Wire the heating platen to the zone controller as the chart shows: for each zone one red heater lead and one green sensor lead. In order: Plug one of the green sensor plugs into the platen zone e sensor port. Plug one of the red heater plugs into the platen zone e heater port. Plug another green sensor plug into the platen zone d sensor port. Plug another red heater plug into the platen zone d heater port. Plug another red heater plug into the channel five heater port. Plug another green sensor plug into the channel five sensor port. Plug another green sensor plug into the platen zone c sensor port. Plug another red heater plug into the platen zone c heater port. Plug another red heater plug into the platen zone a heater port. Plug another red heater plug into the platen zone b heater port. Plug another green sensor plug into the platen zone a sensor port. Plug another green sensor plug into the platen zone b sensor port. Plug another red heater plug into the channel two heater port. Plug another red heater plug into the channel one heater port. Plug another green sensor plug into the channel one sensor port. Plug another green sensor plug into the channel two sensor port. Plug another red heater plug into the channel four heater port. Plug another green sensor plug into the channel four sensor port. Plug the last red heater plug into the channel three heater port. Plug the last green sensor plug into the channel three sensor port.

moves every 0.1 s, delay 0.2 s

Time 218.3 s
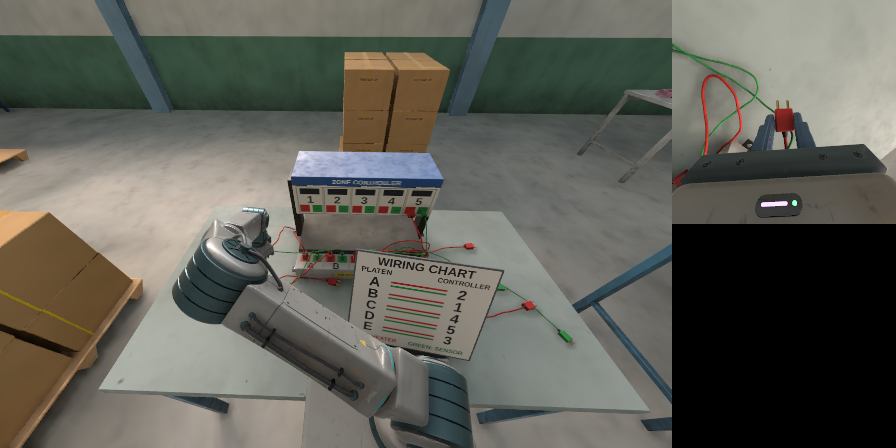C544 R430669372475596510435476572026e461568292

R497482504503529519500
R499480507505530517500
R506477510505531515500
R516474515505532514500
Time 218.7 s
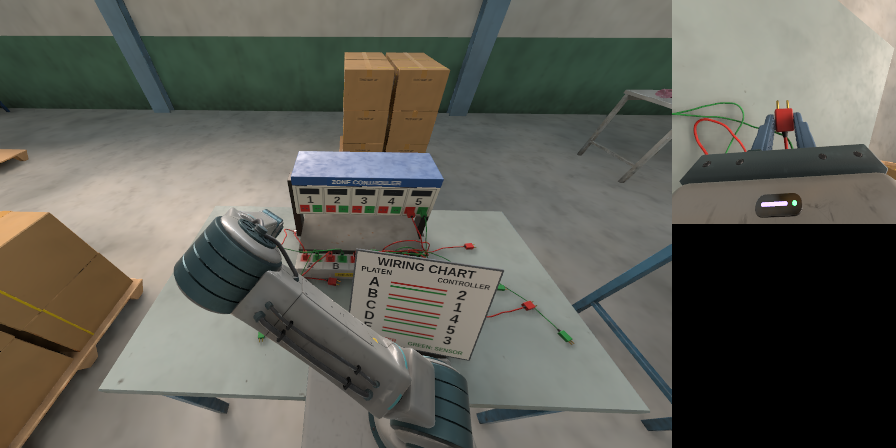C545 R429661374457585530482459590026e468557288

R528472520505533512500e510484484
R539473522504533510500e508488484
R546477520502532508500e508489489
R551482517501530507500e511488495
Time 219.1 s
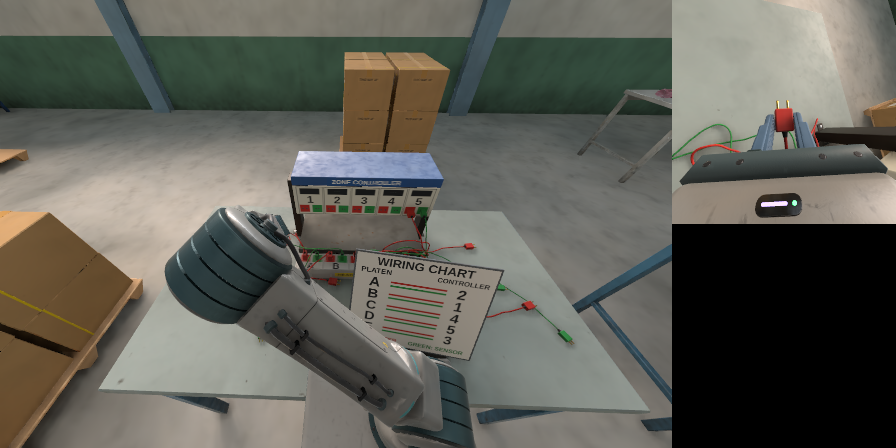C544 R440649382464574556534455582026e473549282

R554486514499528507500e516486501
R555488510497527507500
R555489507495529506500
R555488506495532506500
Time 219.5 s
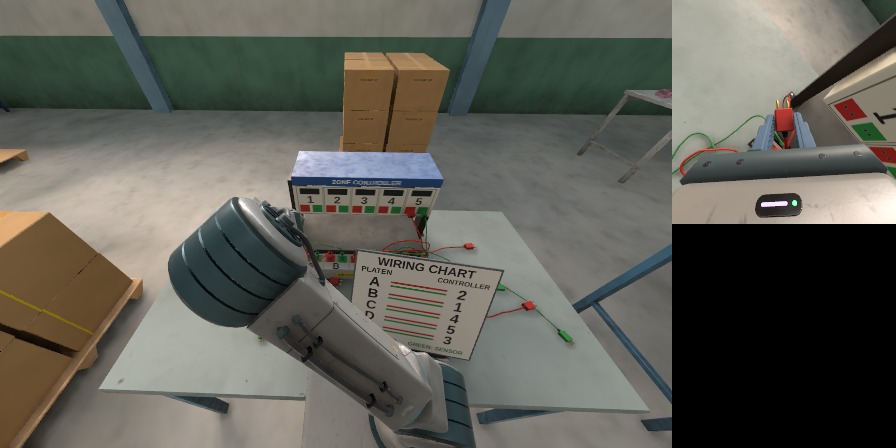C544 R463643387483572567570462560026e481543282

R553487504495533507500
R549488501495534507500
R543490500494532505500
R535493501493527503500
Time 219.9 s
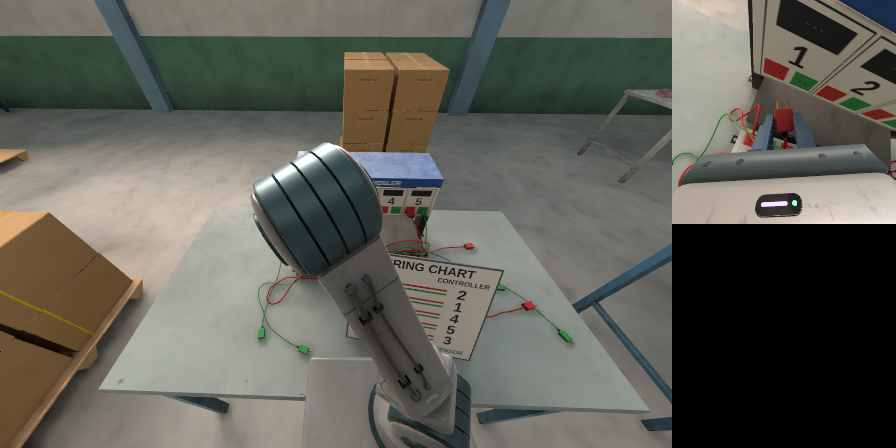C544 R486637389508577564594474520026e498534288

R520499508496516501500
R506503515
R500504514500501500500
R500502509
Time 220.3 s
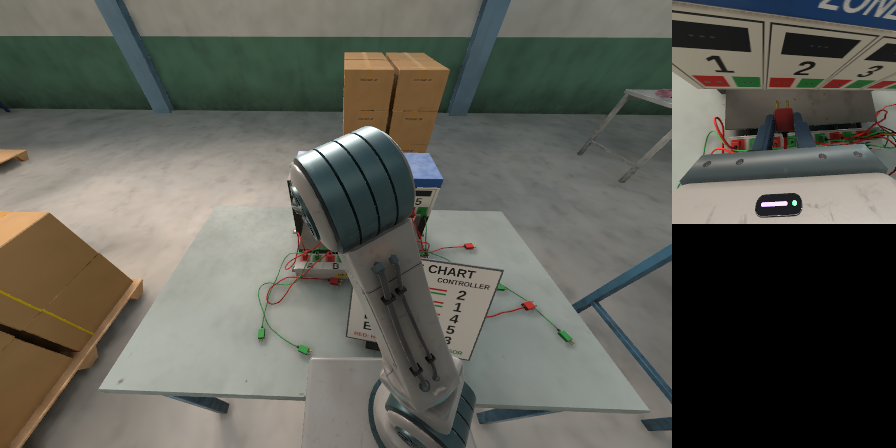C544 R496636392522581555597477496026e502534293

R501500504
hold
hold
hold
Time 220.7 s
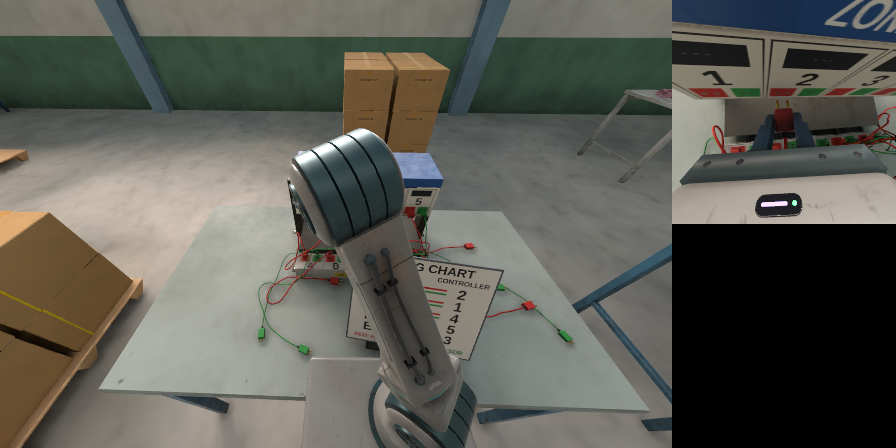C544 R496637394521581555597477496026e502535295

hold
R500500501501499500500
R501499503502498501500
R501499505502498502500
R501499506
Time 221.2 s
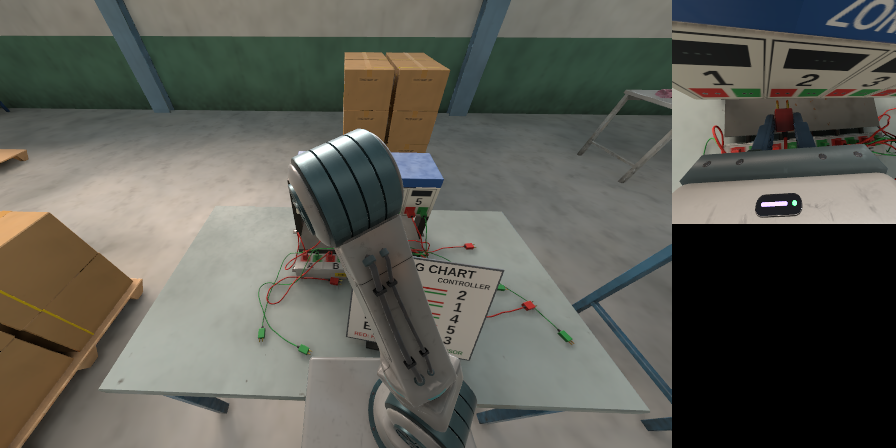C544 R496637395520580557597478497026e502535295

R500500506501500500500
R500500505
R501500505
R501499505
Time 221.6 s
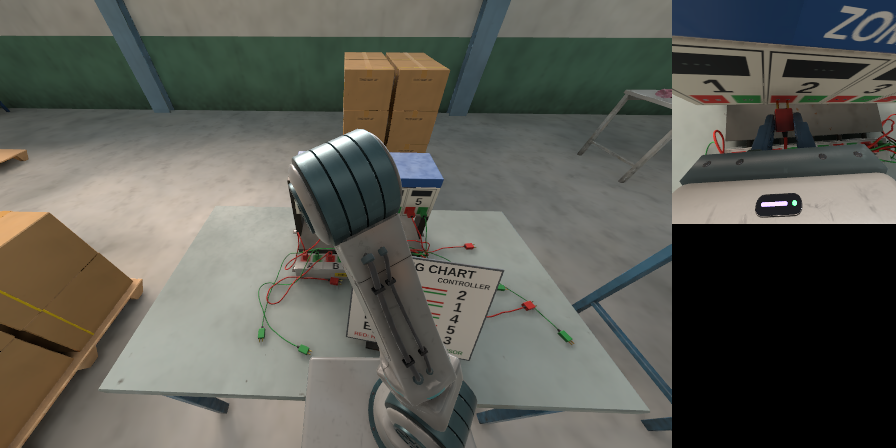C544 R496637397519579558598478497026e501536296

R500500506
R500500507
R500500508
R500500507
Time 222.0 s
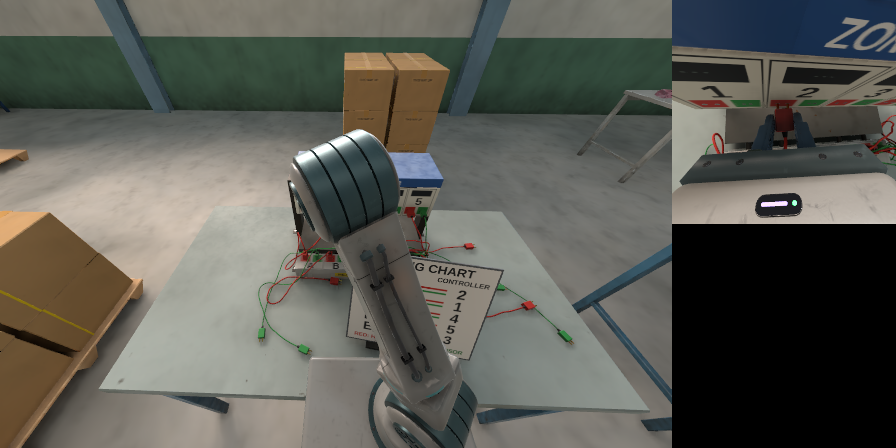C544 R496637399519579558598478497026e501536298

R500500508
R500500510
R500500511
R500500511
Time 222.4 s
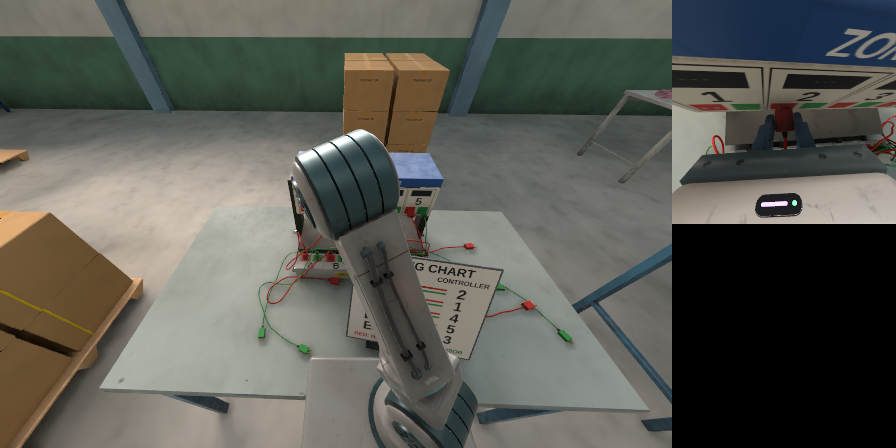C544 R496637401519580557598478497026e502537300

R500500511
R500500512
R500500514
R500502503500500500500
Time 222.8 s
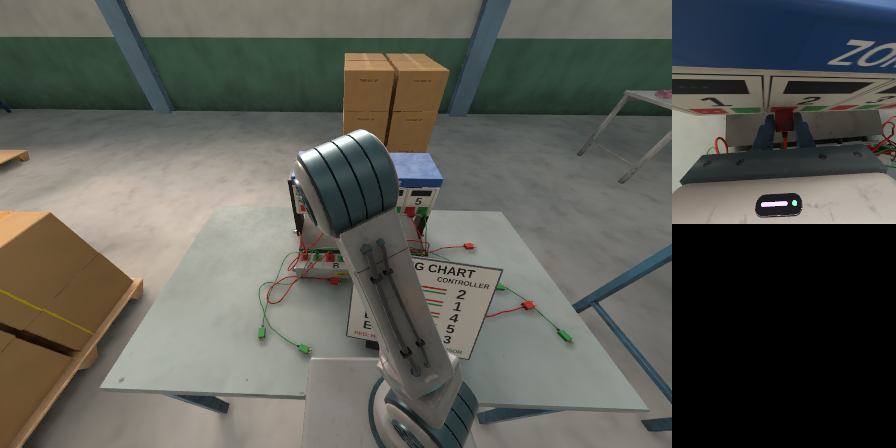C544 R496637402520580556598479497026e502537302

R500501503501499500500
hold
hold
hold
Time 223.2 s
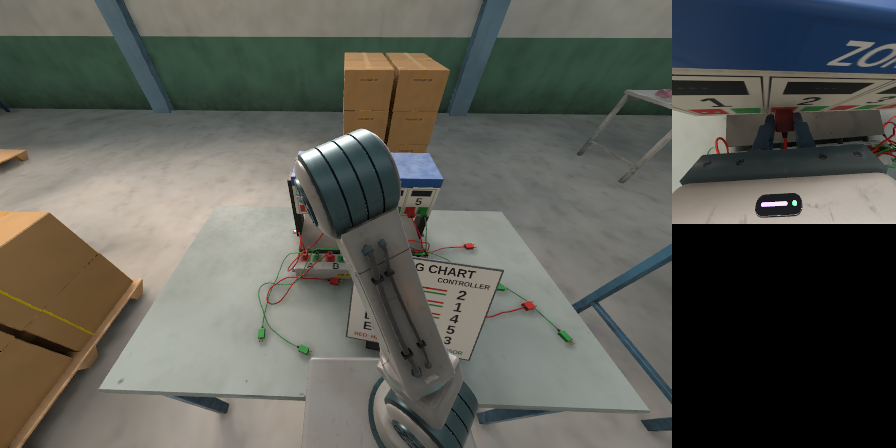C544 R496637401519580556598479497026e502537300

R500500503
hold
R500500506502499499500
R501500508
R500499506
R500499502
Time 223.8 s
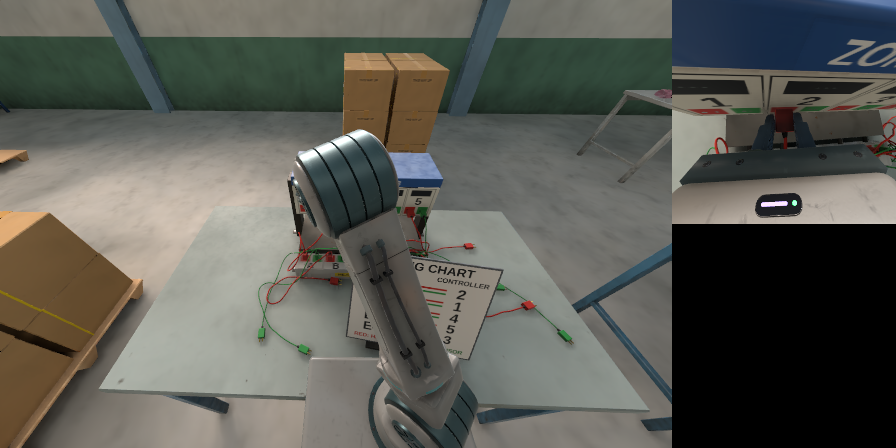C544 R496637402519580557598479497026e502537301

R501499500
hold
hold
R501499501500500499510
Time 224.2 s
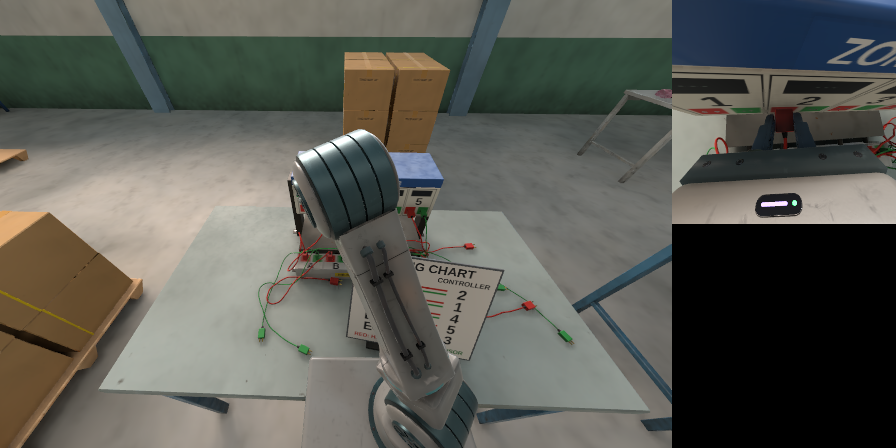C545 R496637401519580557598479497026e502537299

R501499501500500499507
hold
hold
R499499498
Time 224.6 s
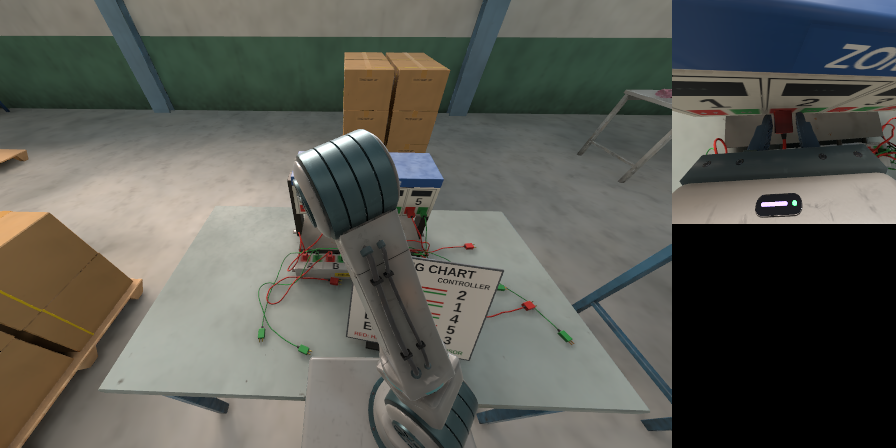C545 R497637401519580557598478497033e502537299

R498495496
R497487493
R497477487
R497473478498500501500
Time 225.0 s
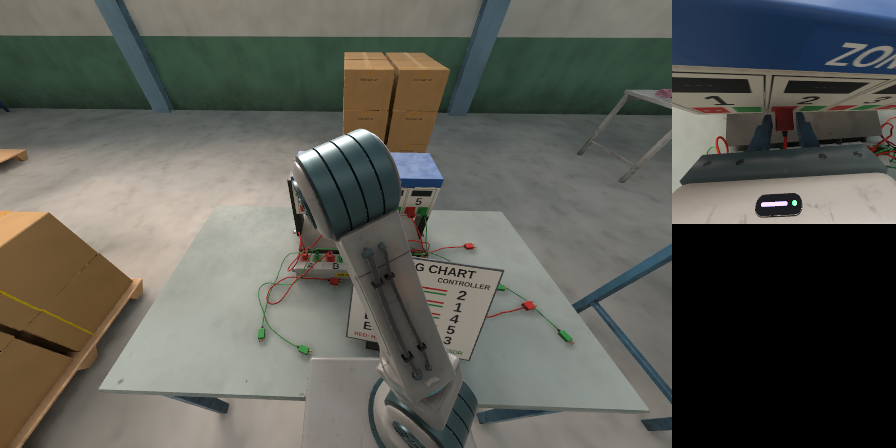C545 R496634399519579557598478497033e503535297

R500478464492500501500
R503488452485500502500
R504502443478499506500
R502517441473497510510
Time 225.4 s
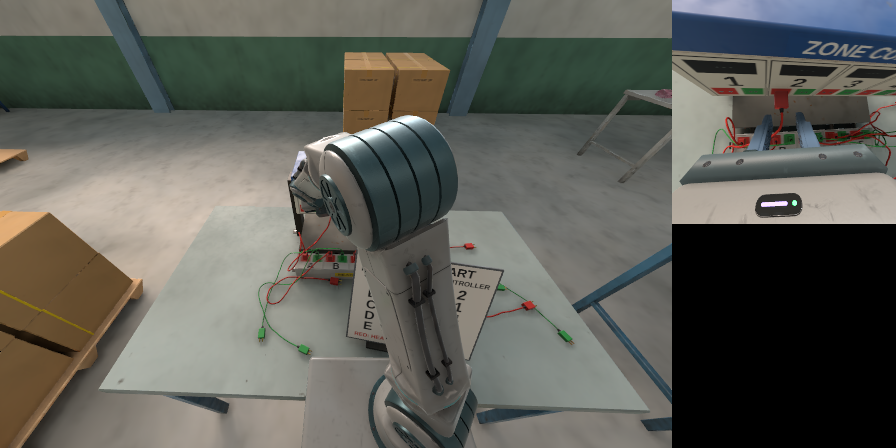C544 R495625385518586548598480500033e513528288

R496533450474497514500
R491548463478498515509
R490560477483501512500
R493566487489505508510
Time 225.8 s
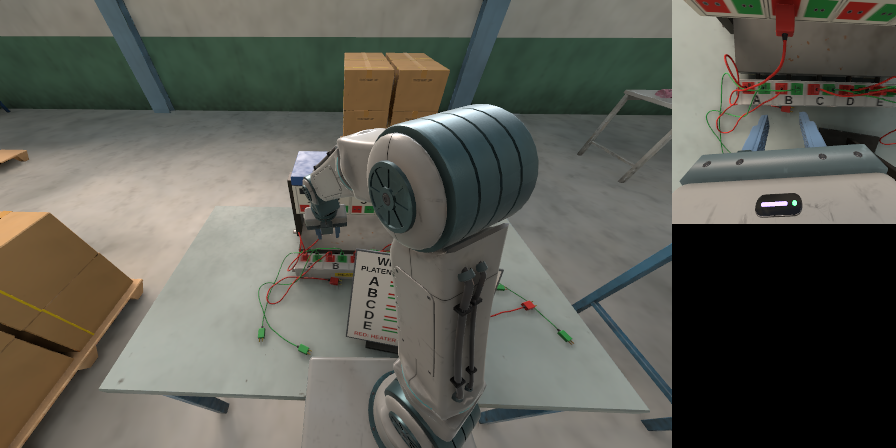C544 R494638364499599516600500508052e520527289

R499568493495509503500
R506565494499510498500
R513556494502511496500
R517544495503510495500
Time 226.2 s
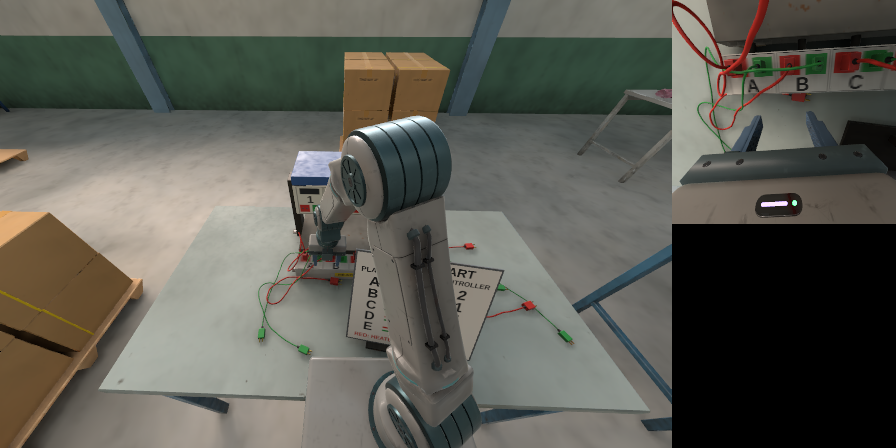C545 R493667359495600506600505496062e512537307

R517528496503508496500
R512515497502505498500
R506506498501502499500
hold
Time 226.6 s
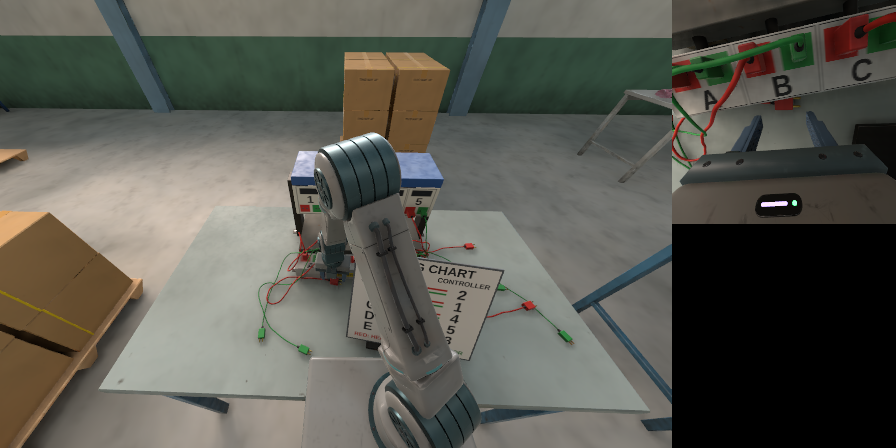C544 R499680357502599510599500484062e506543313

hold
hold
hold
R501505501500497500500
R502512502500495500500
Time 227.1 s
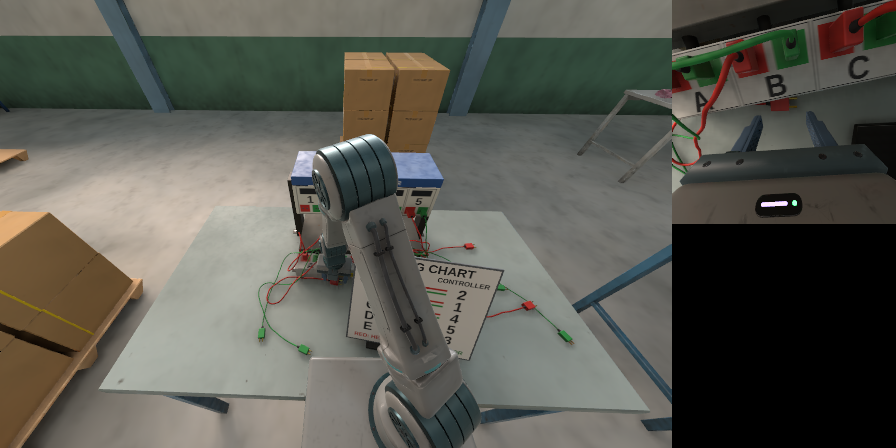C544 R500681357502599510599500484062e505543313

R502515501500496500500
R501515500
R500514499
R500513500
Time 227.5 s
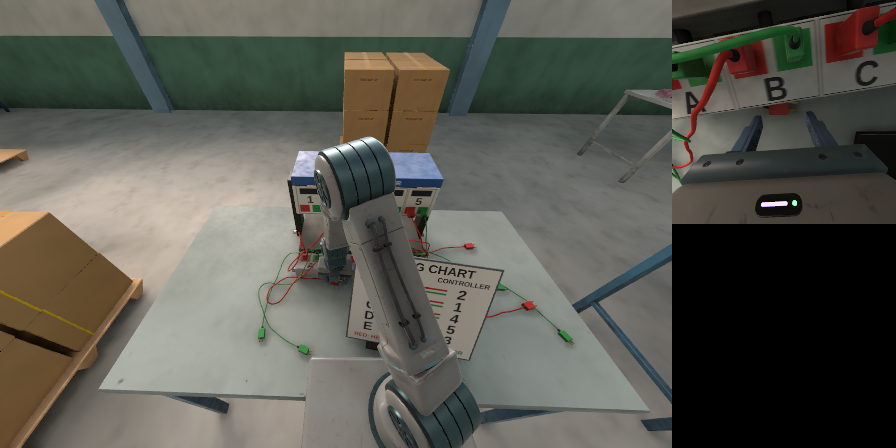C545 R500686358502599511599499489062e505547318

R500510500
R500507500500500500478
R500504500
hold
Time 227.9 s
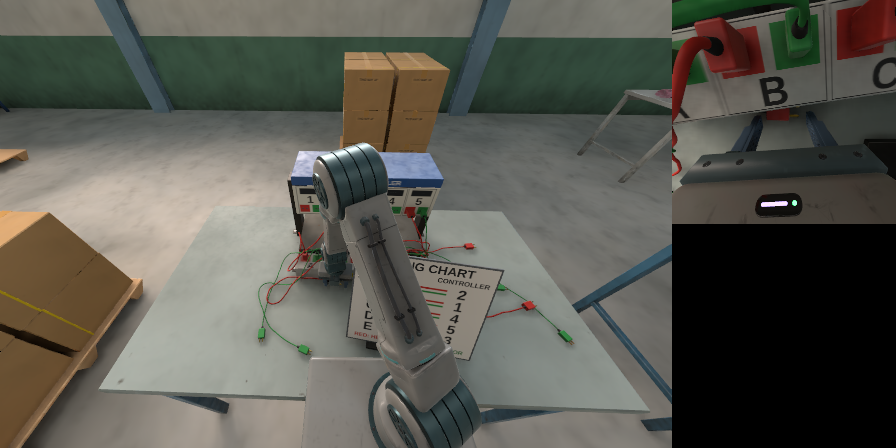C545 R500691358502599511599499489062e504550321

hold
hold
R499499498500498500494
R496497495500495500500
R491496488500488500500
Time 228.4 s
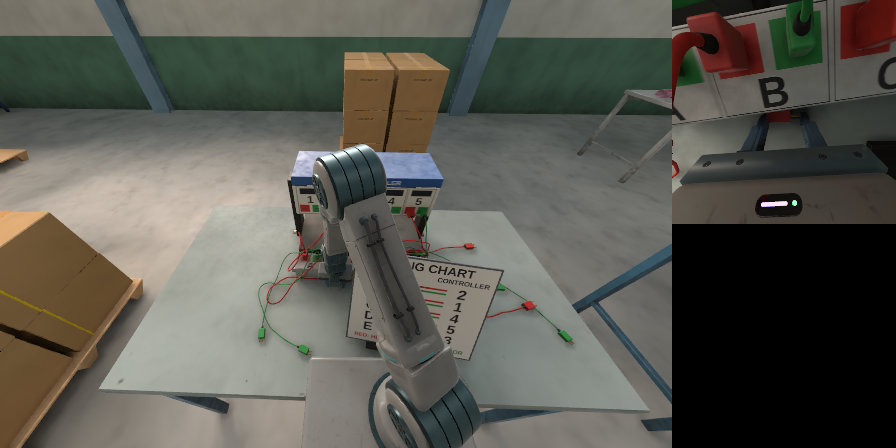C544 R500691358502599511599499489045e504550321

R487496483500482500500
R485497482500480500500
R486499482500481500500
R486500482500481500500
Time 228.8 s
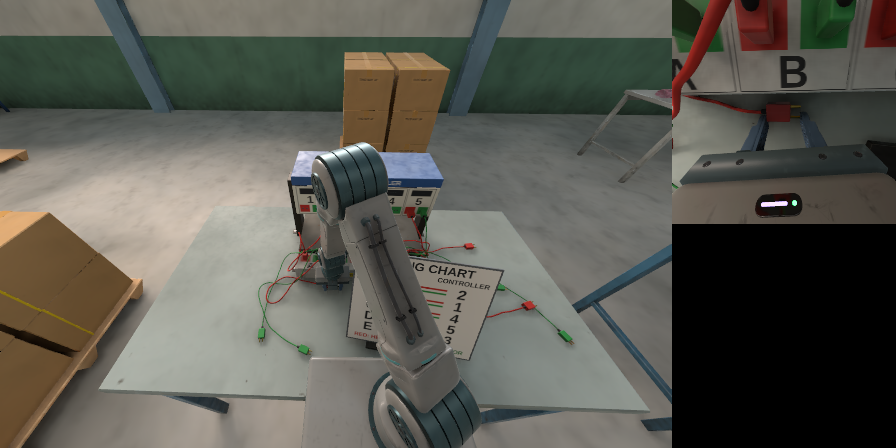C544 R496690352500599511600499510045e504548318

R486501482500481500500
R486502483500482500500
R487503485499483500500
R490503489499488500500
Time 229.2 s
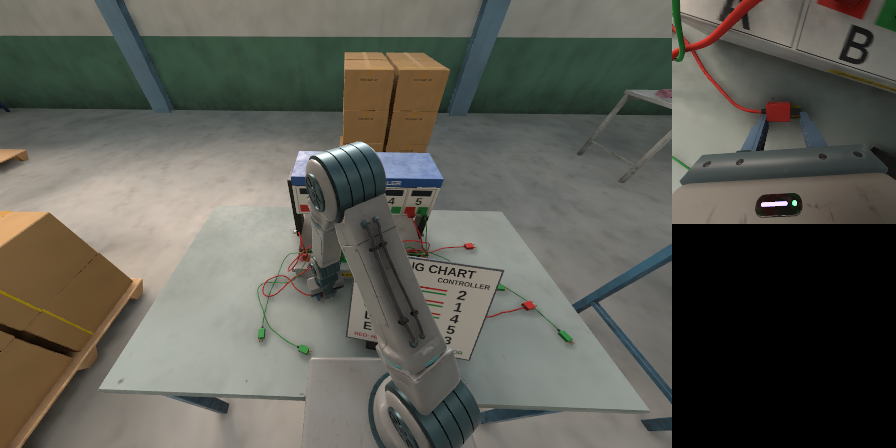C544 R490690344497599510593499538045e502547316

R494503493500493501500
hold
R500500500500499500500
hold
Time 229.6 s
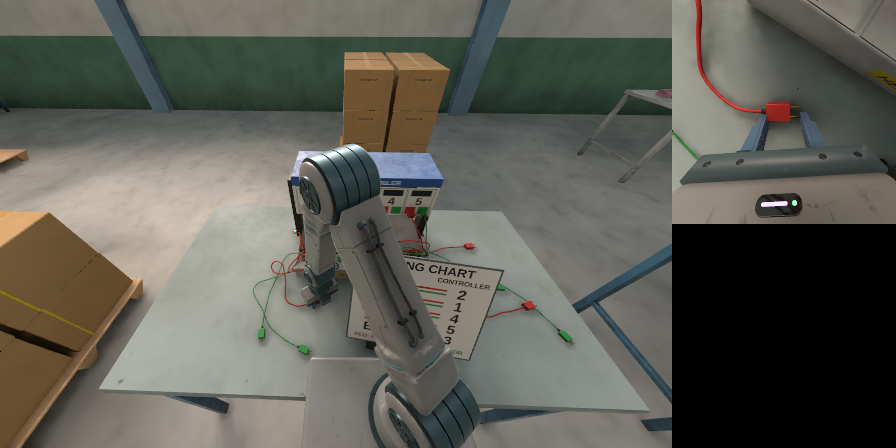C544 R486691340495599509585500552045e501548316

R500500500
hold
hold
hold
R501500500500500500511
